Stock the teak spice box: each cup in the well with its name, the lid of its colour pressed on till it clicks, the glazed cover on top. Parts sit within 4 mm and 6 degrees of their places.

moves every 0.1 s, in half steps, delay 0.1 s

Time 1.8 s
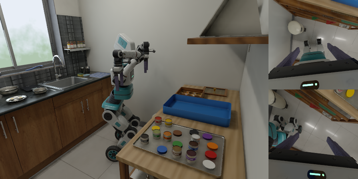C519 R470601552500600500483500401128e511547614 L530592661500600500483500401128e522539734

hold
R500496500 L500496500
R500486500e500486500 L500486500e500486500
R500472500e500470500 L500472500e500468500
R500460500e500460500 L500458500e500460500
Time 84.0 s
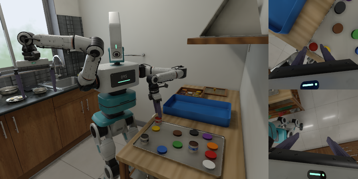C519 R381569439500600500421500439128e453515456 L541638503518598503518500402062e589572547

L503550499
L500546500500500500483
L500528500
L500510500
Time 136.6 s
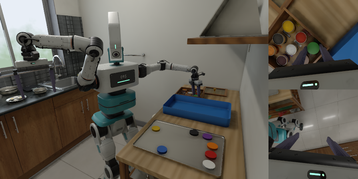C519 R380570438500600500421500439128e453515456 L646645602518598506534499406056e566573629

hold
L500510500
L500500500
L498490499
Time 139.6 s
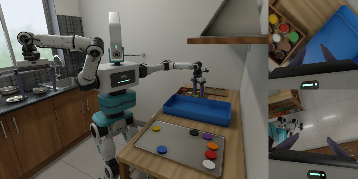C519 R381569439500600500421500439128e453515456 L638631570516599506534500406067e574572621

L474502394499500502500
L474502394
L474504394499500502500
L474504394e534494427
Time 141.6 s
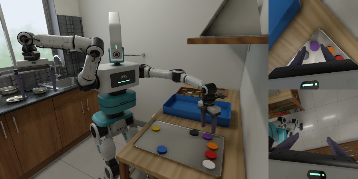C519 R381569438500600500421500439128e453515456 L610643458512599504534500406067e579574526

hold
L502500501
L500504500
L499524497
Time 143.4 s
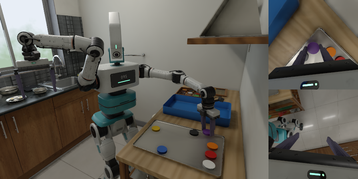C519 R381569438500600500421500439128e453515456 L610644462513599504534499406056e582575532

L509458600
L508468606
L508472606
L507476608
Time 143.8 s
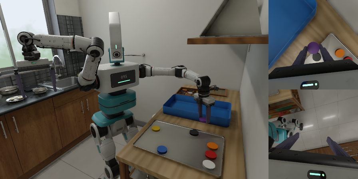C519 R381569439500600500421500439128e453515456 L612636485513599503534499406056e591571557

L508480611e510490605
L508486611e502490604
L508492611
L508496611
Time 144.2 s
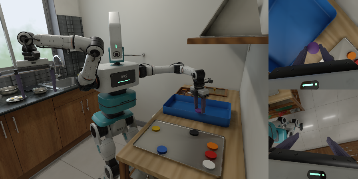C519 R381569439500600500421500439128e453515456 L614632509512599503534499406056e592570581

L508498611
L509500609
L509502609
L508502611
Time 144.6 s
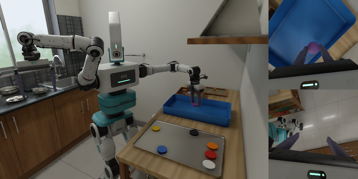C519 R381569439500600500421500439128e453515456 L615632530512599503534499406056e588571598

L508500611
L509498609
L509500609
L509500609e442508567
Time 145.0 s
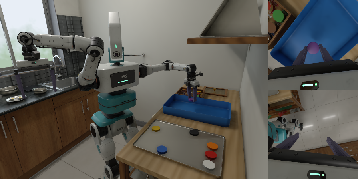C519 R381569439500600500421500439128e453515456 L617632555512599503534499406056e577572617

L509500609e439512559
L509500609e439510552
L508500611e439508548
L508500611e442508541
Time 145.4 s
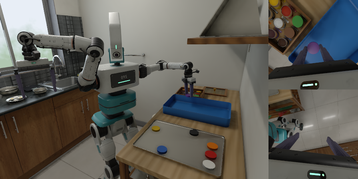C519 R381569439500600500421500439128e453515456 L619632582512599503534499406056e560574634

L509500609e448506532
L510500610e447504530
L510498610e452504525
L509500609e459500520
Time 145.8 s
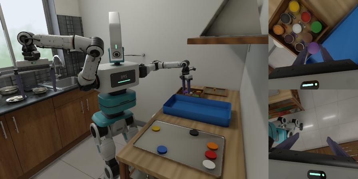C519 R381569439500600500421500439128e453515456 L621632604512599503534499406056e550575640

L509500609e466502514
L509498607e472502511
L507500595e483498507
L505500576e487502505
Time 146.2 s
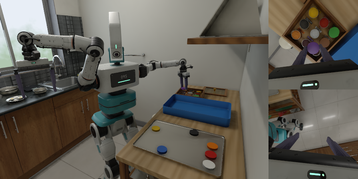C519 R381569439500600500421500439128e453515456 L623632628511599503534499406056e543576643

L504498542e495500502
L500500513
L500502500
L501500498
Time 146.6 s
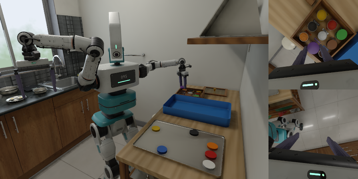C519 R381569439500600500421500439128e453515456 L623632636512599504534500406056e541575644

L501502498
L502518496
L504536497
L504544497
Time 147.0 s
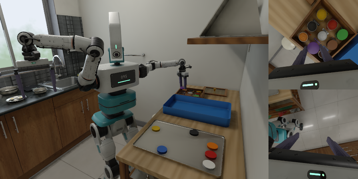C519 R381569439500600500421500439128e453515456 L623635635511599504534500406056e541576644

L501544498
L500538500e496516500
L500528500
L500528500
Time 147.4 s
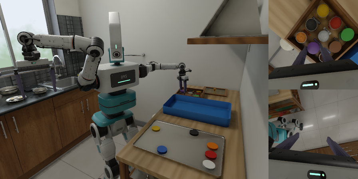C519 R381569439500600500421500439128e453515456 L624644635512599504534499406056e541578644

L500528500
L500530500
L502528501
L502522501499498502500
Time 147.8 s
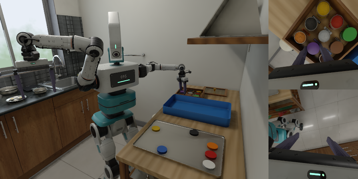C519 R380570438500600500421500439128e453515456 L624647635512599504534500406056e541578643

hold
L500510500
L500502500
L500492500
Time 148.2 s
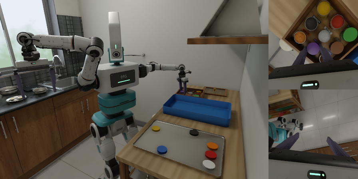C519 R381570439500600500421500439128e453515456 L624647635512599504534500406055e541578644

L500484500
L500484500
hold
hold
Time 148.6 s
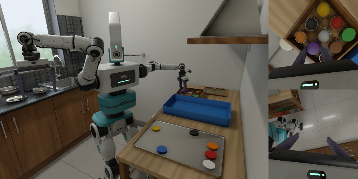C519 R381569439500600500421500439128e453515456 L624644635512599504535500406055e541577644

hold
L500508500
L500516500500500500510
L501512498500500500506
L500504500
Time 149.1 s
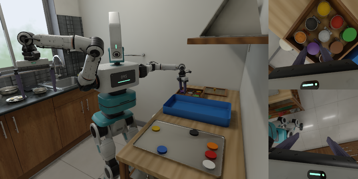C519 R381569439500600500421500439128e453515456 L624646635512599504535500406055e541578644

L500502500
hold
hold
hold
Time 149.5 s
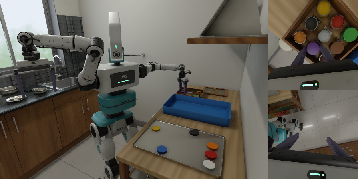C519 R381569439500600500421500439128e453515456 L624647635512599504535500406061e541578644

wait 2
L500466500e500502500
L497434496
L488424474
L481434448500500500506
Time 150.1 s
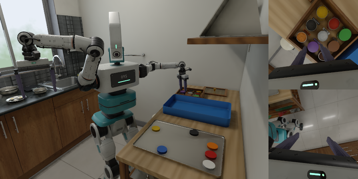C519 R381569439500600500421500439128e453515456 L622635633512599504535500406061e541576644

L474462422499498502500e500498500
L466490405e503504499
L464502397e505502498
L463504395e520502492
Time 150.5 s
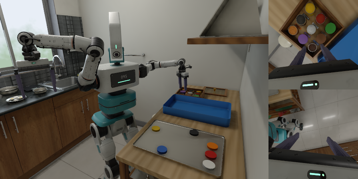C519 R381569439500600500421500439128e453515456 L617630616512599504535500406067e541575644

L465504394499498502500e528498489
L465504396e534498486
L465504396e540498482
L465504396e547498477
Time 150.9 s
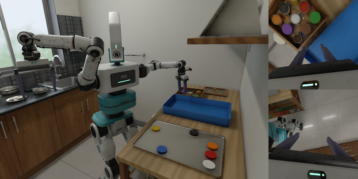C519 R381569439500600500421500439128e453515456 L609631593511599505536500407067e546575642

L464504397496498503500e552496472
L464502397e558494464
L464502397e565494454
L462504396
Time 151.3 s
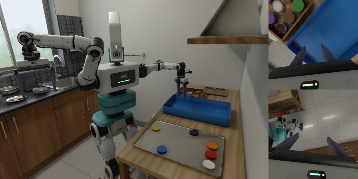C519 R381569439500600500421500439128e453515456 L601632570511599504537500407067e558574635

L462504396499498502500
L462502396
L459502397
L458502399497500501500
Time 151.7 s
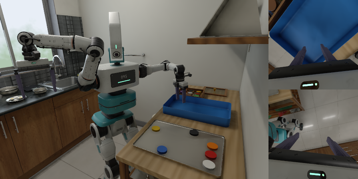C519 R381569439500600500421500439128e453515456 L592632547510599505538500408067e574572621

L458502399
L457504401498498504500
L456504400e539490394
L456504400e531486393
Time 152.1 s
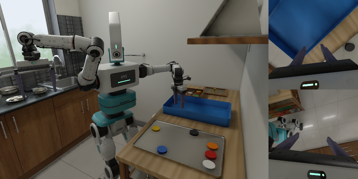C519 R381569439500600500421500439128e453515456 L581633522508600504539501408067e589571593

L455506402
L453510401497498501500
L453512401
L452512403
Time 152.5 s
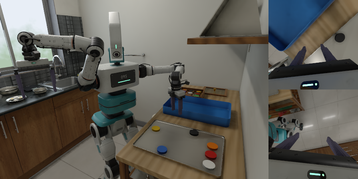C519 R381569439500600500421500439128e453515456 L572635503508600504540501408067e592570574

L449512404
L449512404497498501500
L451510405
L451510405
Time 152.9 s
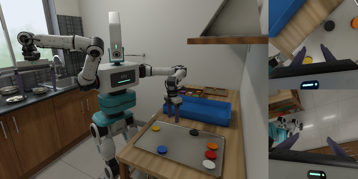C519 R381569439500600500421500439128e453515456 L561638481508600504541500409067e589571549

L449512404e455500406
L449512404497500501500e449500410
L450510402
L452512403497498501500
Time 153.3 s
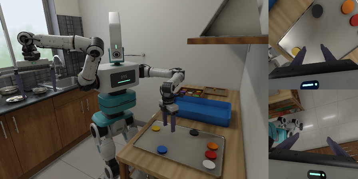C519 R381569439500600500421500439128e453515456 L550640460507600504541500409067e579572527

L451512405
L453512405
L459510415
L469508431
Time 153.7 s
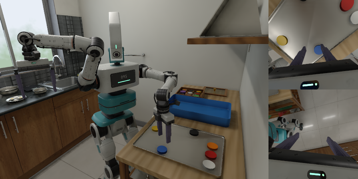C519 R381569439500600500421500439128e453515456 L539643439507600504542501409067e562573509

L485504462497500501500
L498500486
L504500497
hold
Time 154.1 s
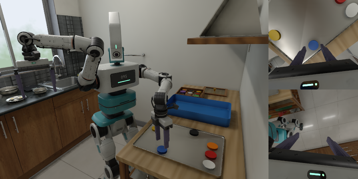C519 R381569439500600500421500439128e453515456 L536643432506600503542500409067e551574502

L502504501
L502522501
L503544499
L503550499
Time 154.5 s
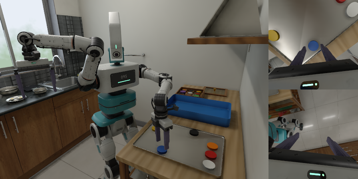C519 R381569439500600500421500439128e453515456 L536648432506600503542500409067e551577502

L500544500500500500479
L500526500
hold
L500502500
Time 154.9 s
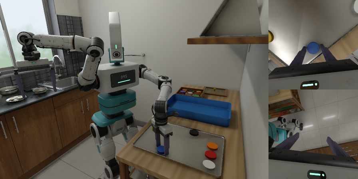C519 R381569439500600500421500439128e453515456 L536655432506600503542500409056e550580502

hold
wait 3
L502468505
L506436514
L522436542500502500500
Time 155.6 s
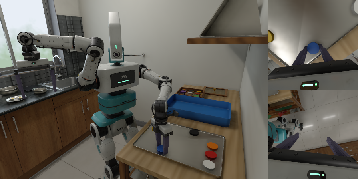C519 R381569439500600500421500439128e453515456 L536652432506600503542500409056e552578503

L537458574
L548474593502502501500
L552482597502502501500
L552486597502502501500
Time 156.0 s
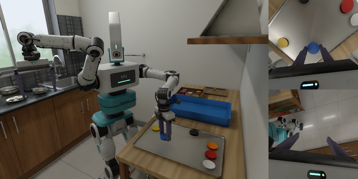C519 R381569439500600500421500439128e453515456 L545641449507600502541499409056e573572519

L552488597502502501500
L554490598503504499500
L554488598
L551488599
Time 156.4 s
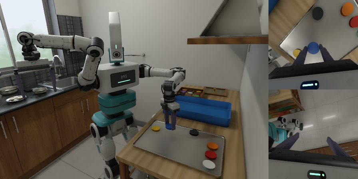C519 R381569439500600500421500439128e453515456 L557638470507600501539499408056e586571540

L551488599502502501500
L551488599502504501500
L551488599
L550488598503502499500
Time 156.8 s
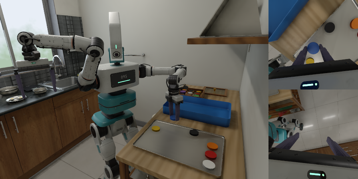C519 R381569439500600500421500439128e453515456 L568635492507600501537499407056e592571564

L547488599503502499500
L547490599502502501500
L546492601502502501500
L543494602503502499500
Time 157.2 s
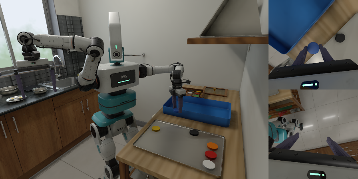C519 R381569439500600500421500439128e453515456 L579633514507600501535499406056e590571589

L542496601503504499500
L542498601
L541500603502502501500
L538500604
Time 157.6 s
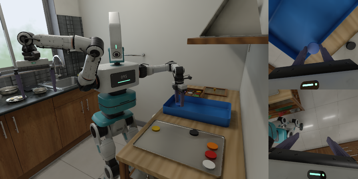C519 R381569439500600500421500439128e453515456 L587632534507600502533499406056e583572608

L535500604501502498500
Re502500501 L535498604501504498500e429510576
L535498604e431512564
L535500604502502501500e430514557
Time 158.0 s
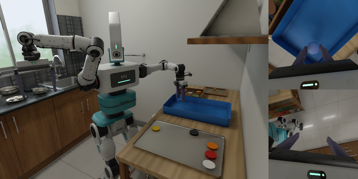C519 R381569439500600500421500439128e453515456 L596632560507600501531499405056e564573631

L533500605503502499500
L531500604503502499500
L533500605503502499500
L533500605501504498500e447506525
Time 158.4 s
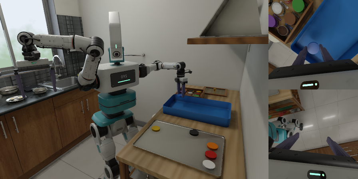C519 R381569439500600500421500439128e453515456 L603632583507600502529500404056e549575640

L533500605e454508520
L533498605e467504513
L532498603502502501500e472500511
L527500589503504499500e487498505
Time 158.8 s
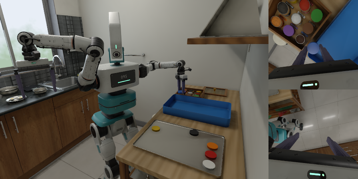C519 R381569439500600500421500439128e453515456 L609632604507600501528499404056e542576643

L523500571
L514500540
L505500513
hold
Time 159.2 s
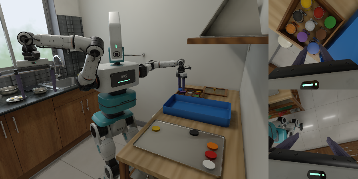C519 R381569439500600500421500439128e453515456 L614632619507600501526499403056e539575644

hold
hold
hold
L503520499
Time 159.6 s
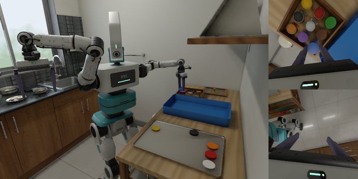C519 R381569439500600500421500439128e453515456 L614632620507600502526500404056e539575644

L504538500
L502546501
L500544500e497510501
L500536500e497510501
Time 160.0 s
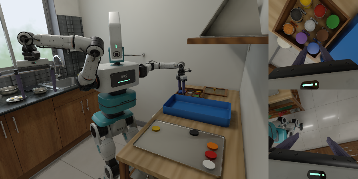C519 R381569439500600500421500439128e453515456 L615640620507600502526500404056e539576644

L500528500e498512499
L500526500e501508498
L501528498
L500530500
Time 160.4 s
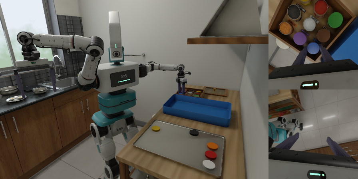C519 R380570438500600500421500439128e453514456 L615645620508600502526500404057e539578644

L500530500
hold
L500516500499500502500
L500506500
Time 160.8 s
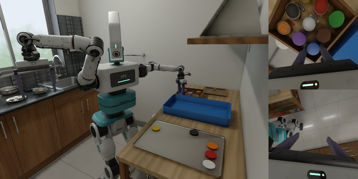C519 R380570438500600500421500439128e453515456 L615647620508600502526500403056e539578644

L500496500
L500486500
L500478500
L498484499
